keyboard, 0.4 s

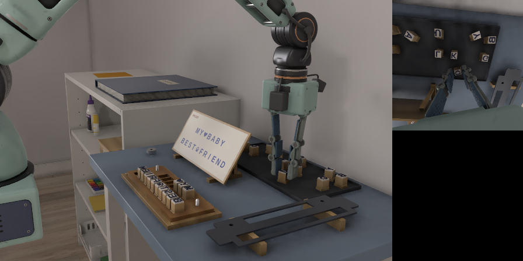R 188 294 788, 0 100 0, 74 0 -68, 25. Base. Camera 333, 0 26 96, 100 0 0

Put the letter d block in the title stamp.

> f1 x16
